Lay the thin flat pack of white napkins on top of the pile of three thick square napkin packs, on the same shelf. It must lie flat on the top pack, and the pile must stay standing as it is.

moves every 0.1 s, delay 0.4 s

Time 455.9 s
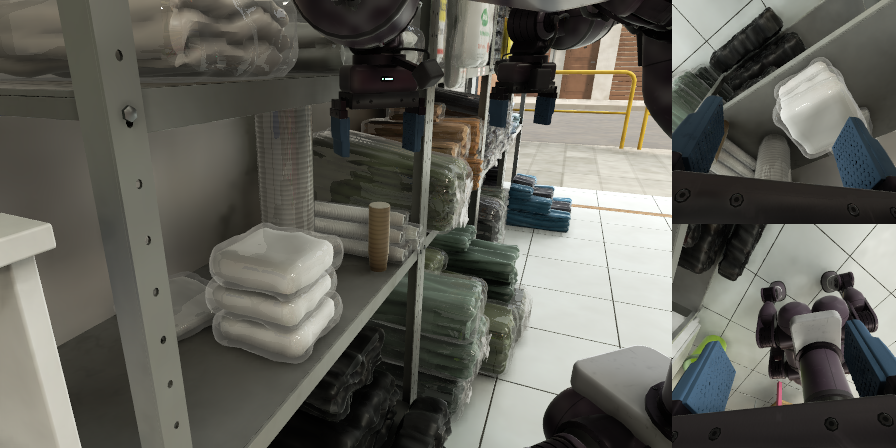C519 R593530479500600501595500532094e669472517 L517530411499600500405499468094e503476325

hold
L500503496502501499500
L499509491506502497500
L497516483511504496500e532520462
L494522476516507496500e549525450
L489526473519510499500
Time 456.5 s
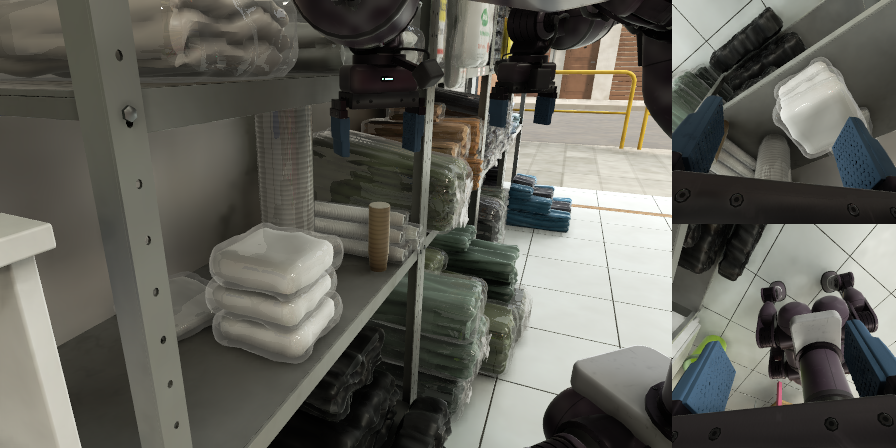C519 R593530479500600501595500532094e669472517 L517530411499600500405499468094e503476325

L482528473520513503500
L476527478518514507500e554533471
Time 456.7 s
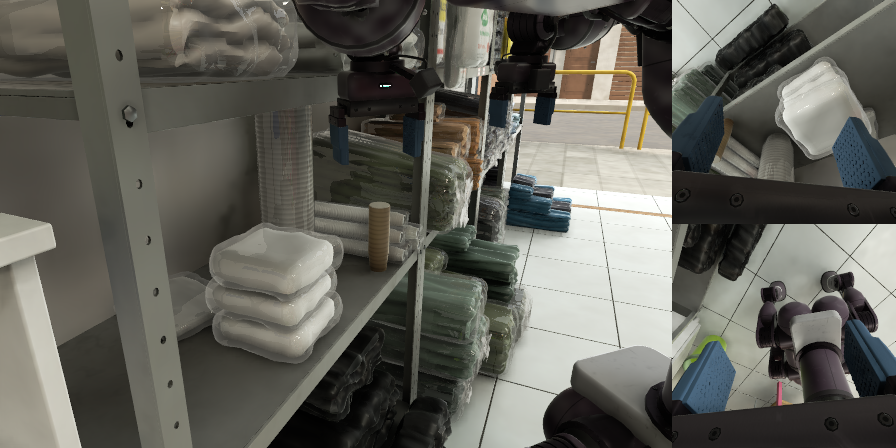C519 R593530479500600500595500532094e669472517 L516533408502600506405504471094e506478321

L472524484515513510500e544539484
L475519491511511510500e528530493
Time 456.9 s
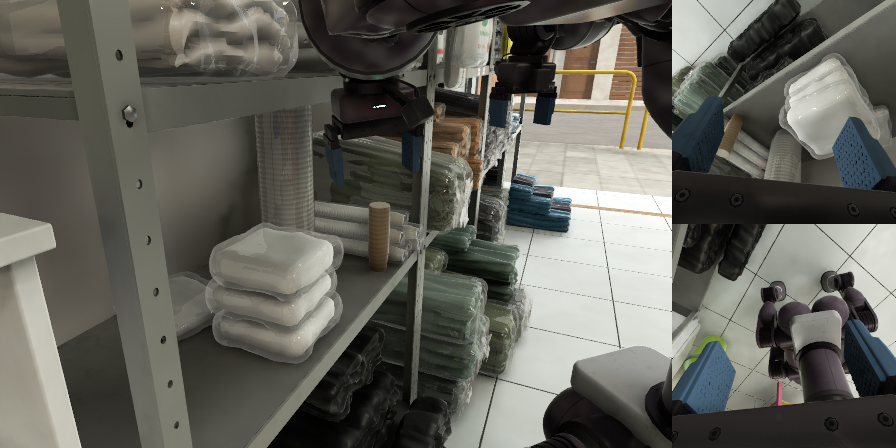C519 R593530479500600500595500532094e669472517 L515538403506598518403510477094e516483310

L481513496507508508500e514517498
L488507499504504505500e505507500
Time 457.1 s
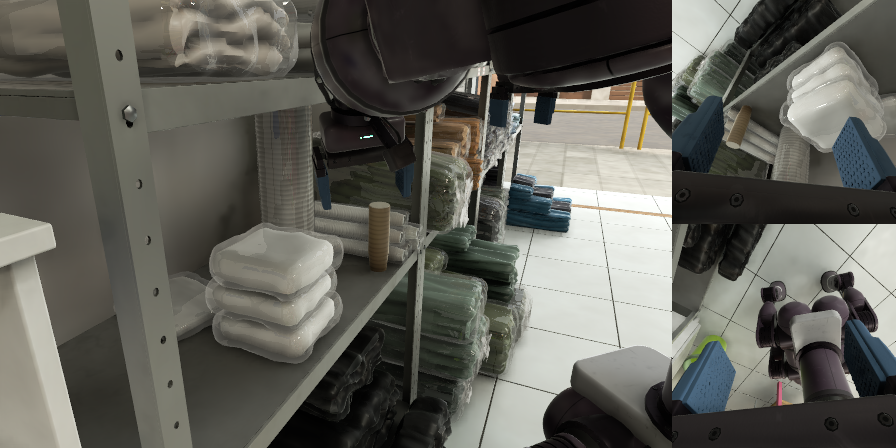C519 R593530478500600501595500532094e669472517 L510544397506595531401510489094e529490301

Le502503500
hold
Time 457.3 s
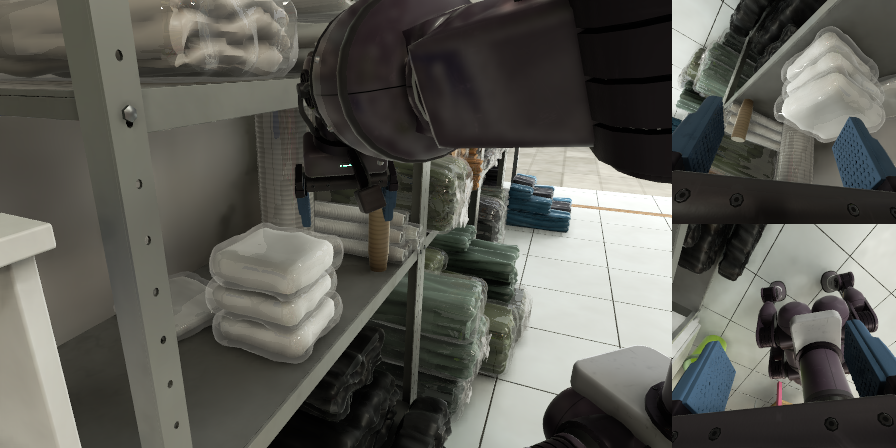C519 R593530478500600500595500532094e669472517 L504549394502591541400503498094e539498297

hold
L500500500
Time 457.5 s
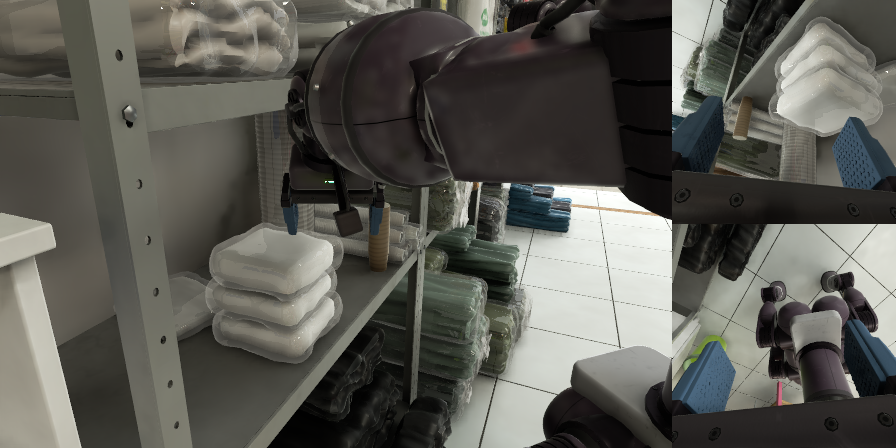C519 R593530478500600500595500532094e669472517 L500551393500589545400498504094e542502296

R500505500e500509502 L500503500
R500514500499500500500e498526507 L500511499499500500500e498497502
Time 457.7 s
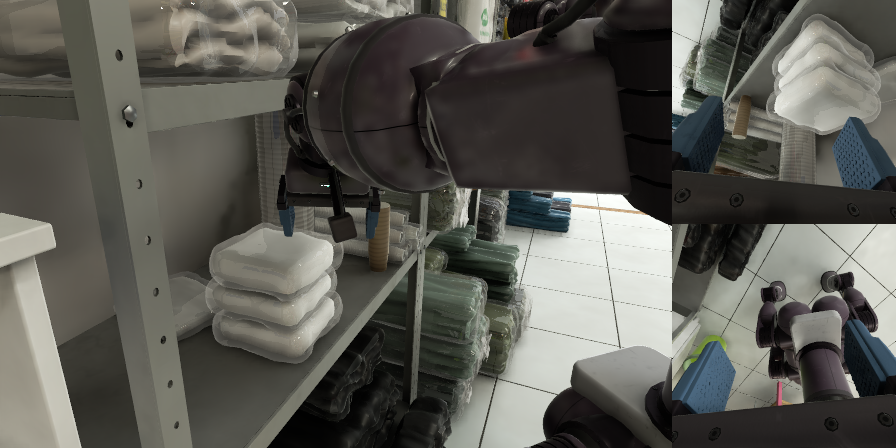C519 R593530478500600501595500532094e669472517 L500551393499589546400497504094e542502296

R500523501498500499500e496541512 L500520500498500500500e499497505
R499527502e494546515 L500525501e501500507
R500524501e493543515 L500524501e505502507
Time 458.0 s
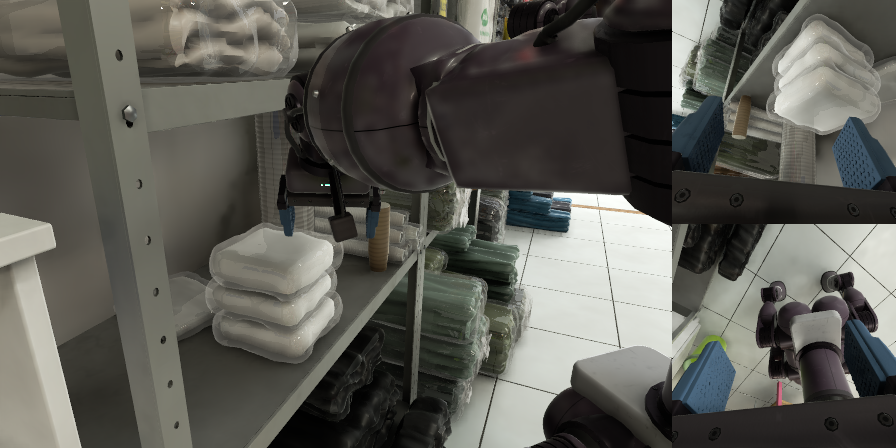C519 R593530479500600501595500532094e669472517 L500551393499589545400497504094e542503296

R500517498e492536515 L500518499501500500500e507501507
R500507499502500501500e491527513 L500510500502500500500e507499506
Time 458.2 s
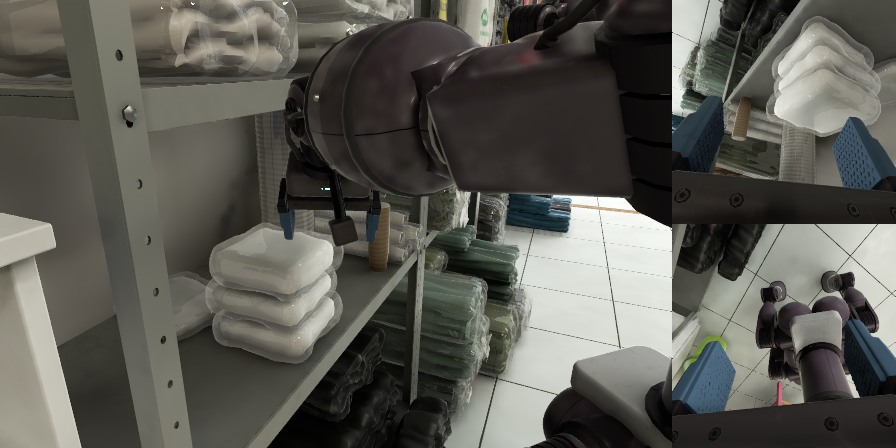C519 R593533478500600500595500532094e669477518 L500553393499589545400497504094e542502297

R500500500e495513506
Re499502501
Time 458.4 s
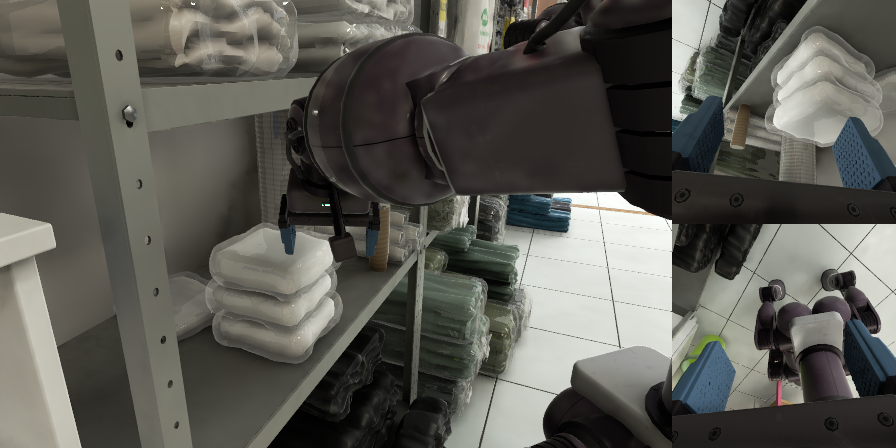C519 R593539479500600498595500531094e668487521 L500559393499590543400497504094e542502298

hold
R500502499 L500501499500500500500
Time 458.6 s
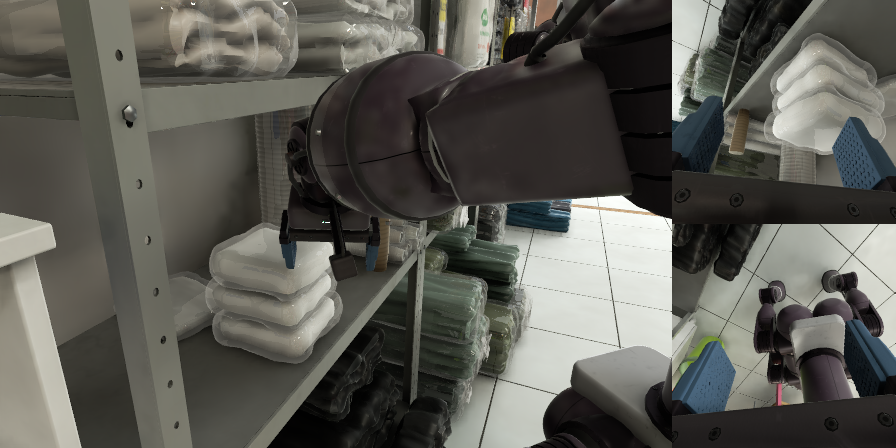C519 R593543479500600499595500531094e666495525 L500564393499590544400497504094e544502300

L499501502
L496502501501501502500
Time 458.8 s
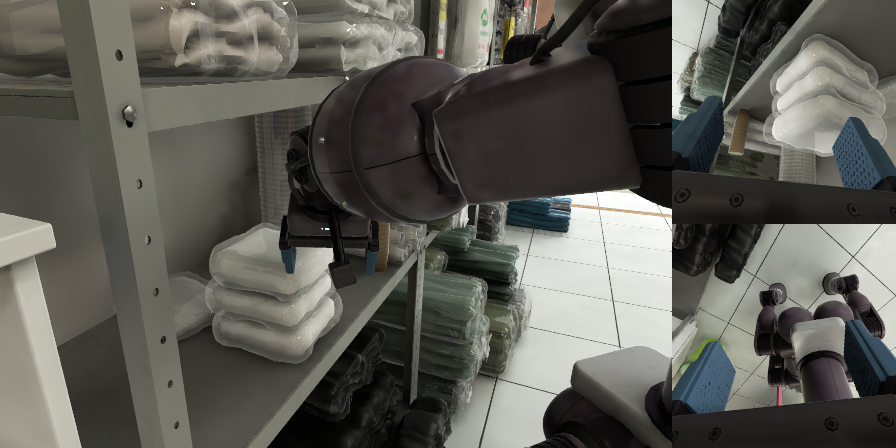C519 R593544479500600500595500531094e665499527 L500565394500589545400498504094e545502301

L486506502504504505500
L473512505506507509500
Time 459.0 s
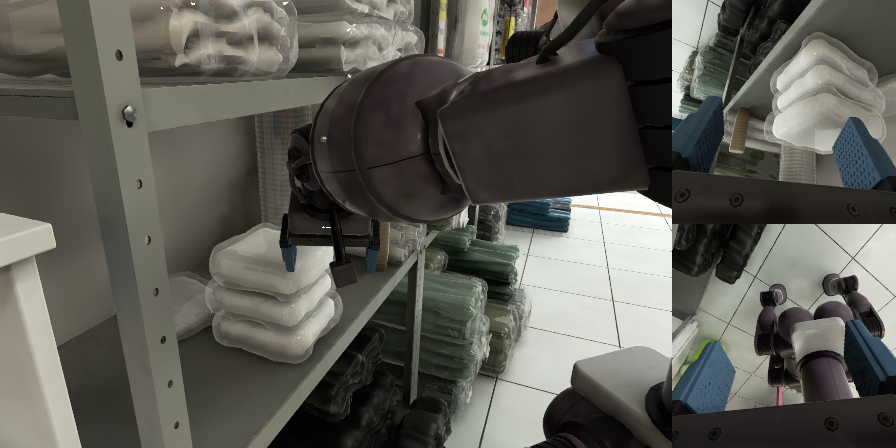C519 R593542478499600501595500532094e665498526 L500564393499589545400497504094e545502300

L460517508508510514500
L452520510508512518500
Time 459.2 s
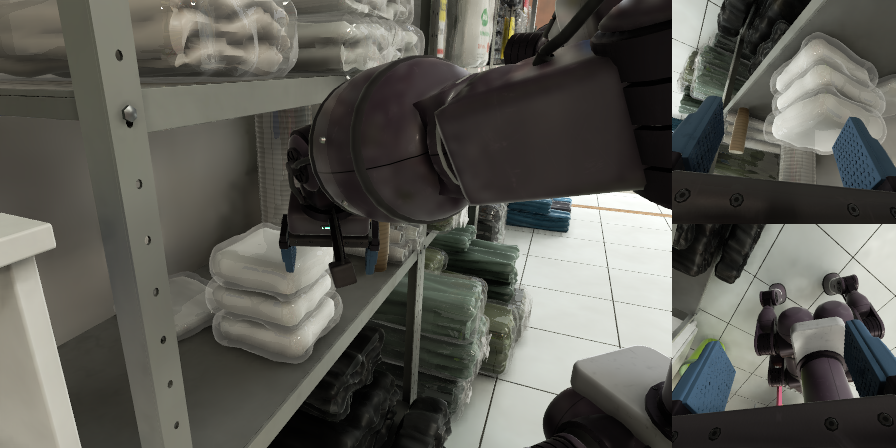C519 R593543479500600500595500531094e665499526 L500564394499589545400497504094e545502300

L447521513508512521500
L446521517506511522500
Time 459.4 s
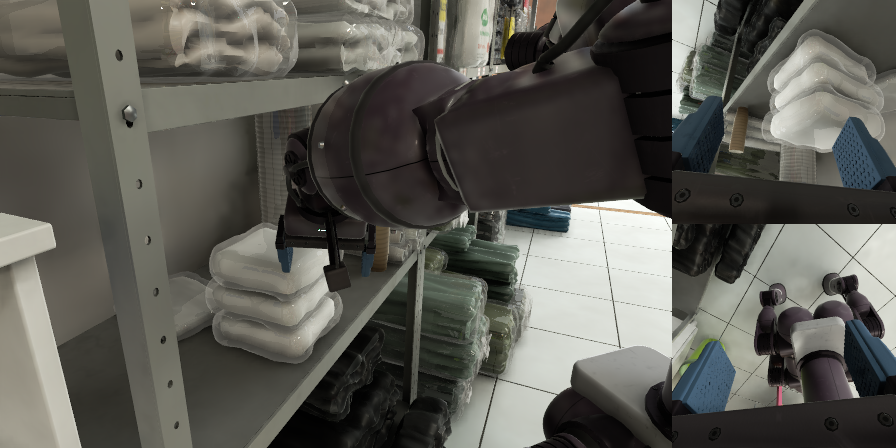C519 R593543478499600500595500531094e665498526 L497565394498588548400494506094e545504301

L446520520505509523500
L446519524503507524500
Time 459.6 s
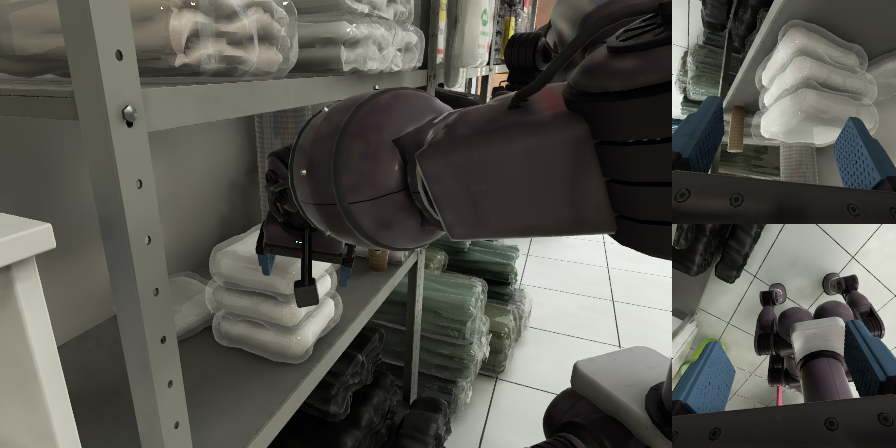C519 R593543479500600500595500531094e665499526 L489569396493584553402484513094e543509303

L447518526501505525500
L448515529500505525500
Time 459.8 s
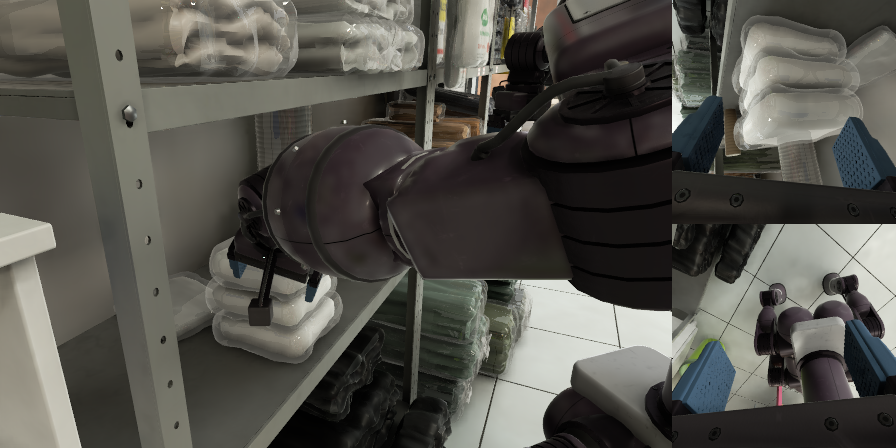C519 R593543478500600500595500531094e665498526 L478573398486579559407469520094e539517306

L449513531498505524500
L449511534496505523500
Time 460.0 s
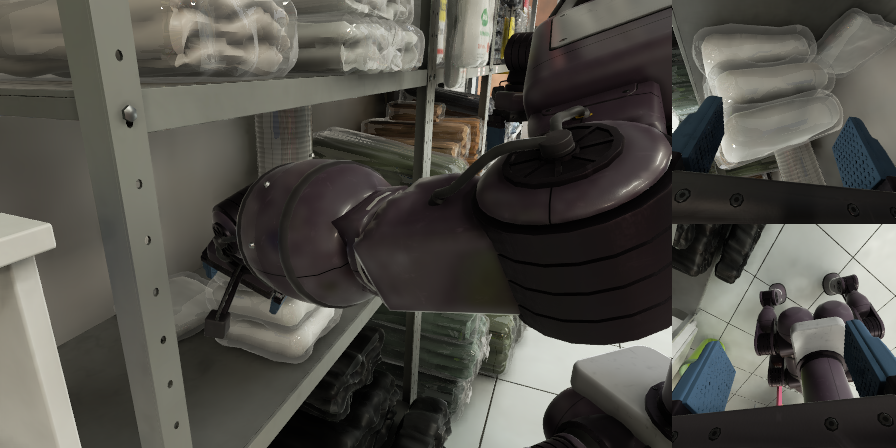C519 R593543478500600500595500531094e665499526 L467577403478574564415453525094e535524311

L451509535495507521500
L454508536494510517500e465506542
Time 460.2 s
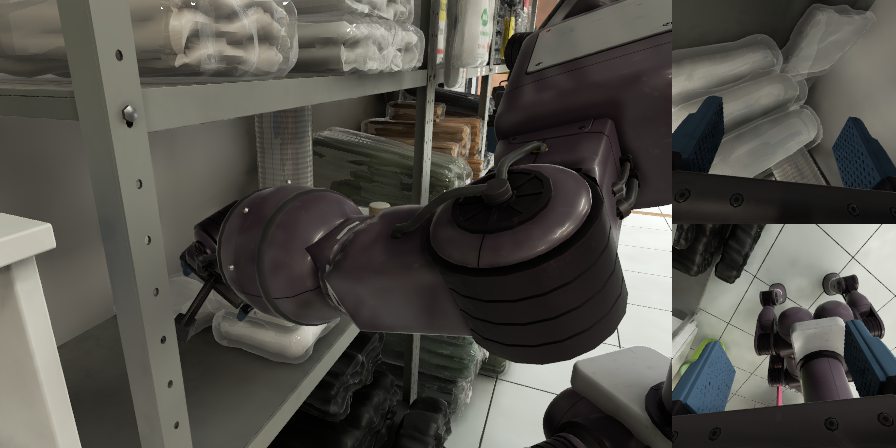C519 R593543478500600500595500531094e665499526 L455581408468568566426438528094e530531317

L459507535494513513500e467505545
L465506532495514508500e474509546
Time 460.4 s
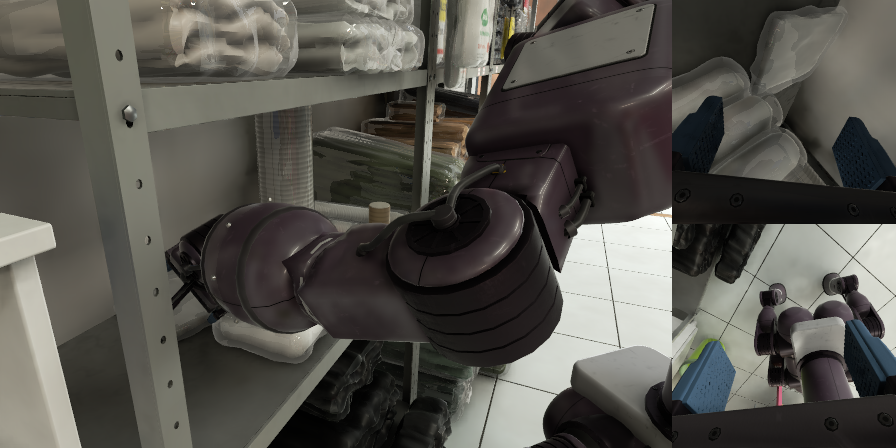C519 R593543478500600500595500531094e665499526 L444584415459562567440427531094e525536325

L472504527497514504500
L480504522499513501500
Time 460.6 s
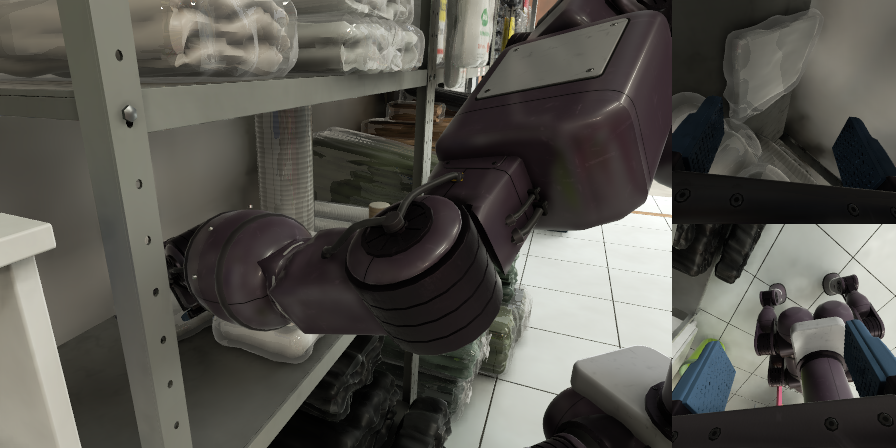C519 R593543478500600500595500531094e665499526 L434586423453557567454419537094e517539333

L487503517500510500500
L493502510500507500500
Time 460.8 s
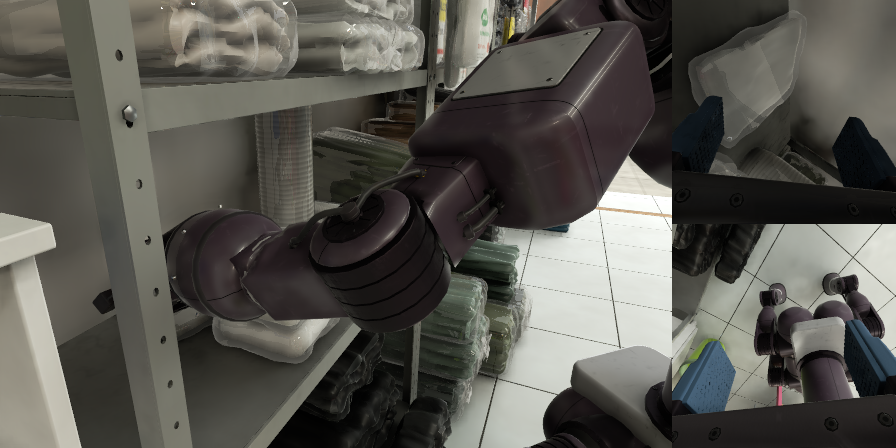C519 R593543479500600500595500531094e665499526 L425587430454556569466417544094e510540343

L498500504
L500500501
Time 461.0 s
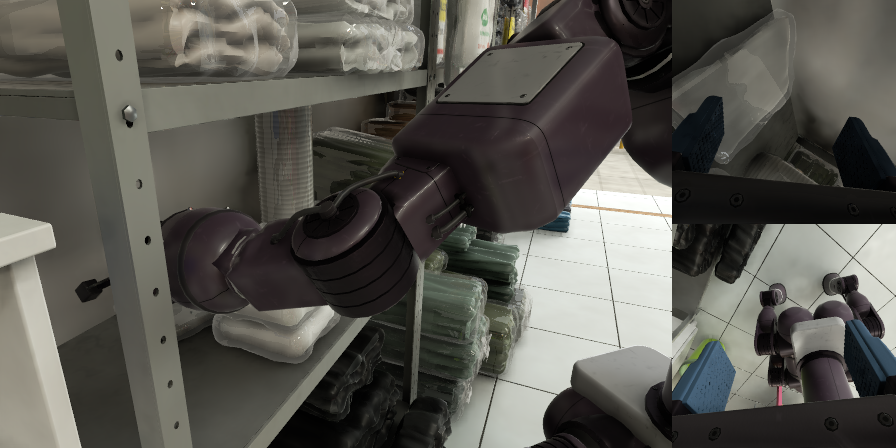C519 R593543478500600500595500531094e665498526 L419588436459556572473417549094e506543353

hold
hold
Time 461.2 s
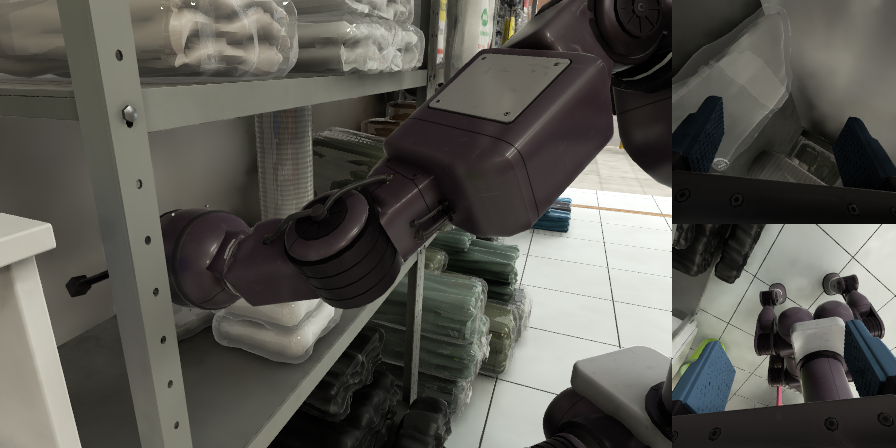C519 R593543479500600500595500531094e665498526 L416589440466556575477417551094e504545360

L499503509500501499500
L499507518499502499500
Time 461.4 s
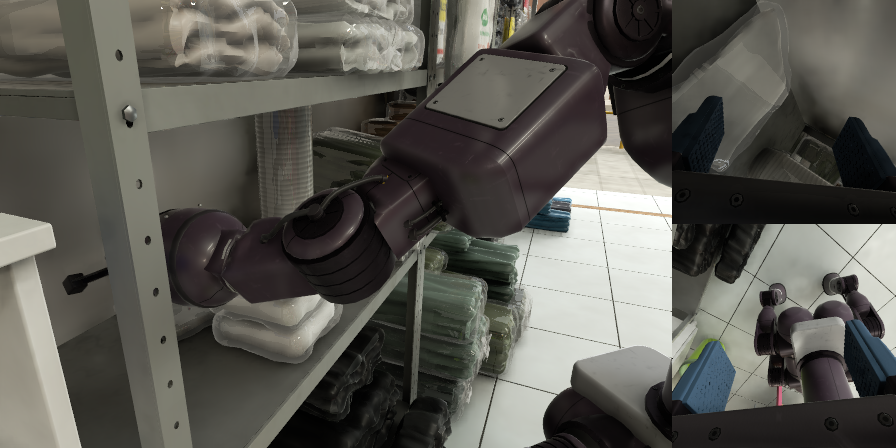C519 R593543478500600500595500531094e665498526 L415589441468556576479417552094e504546362

L498511522499503500500
L498514520499503500500
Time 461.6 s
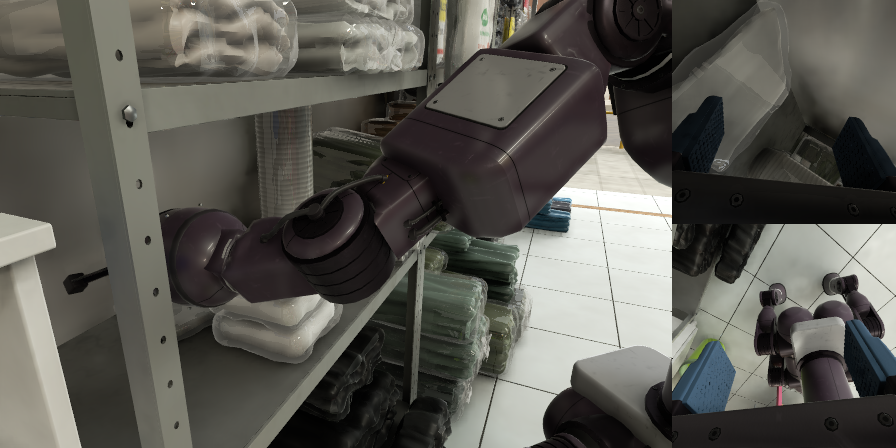C519 R593543478500600500595500531094e665498526 L415589441468556576479417552094e504546362

L499516517499503500500
L500517513
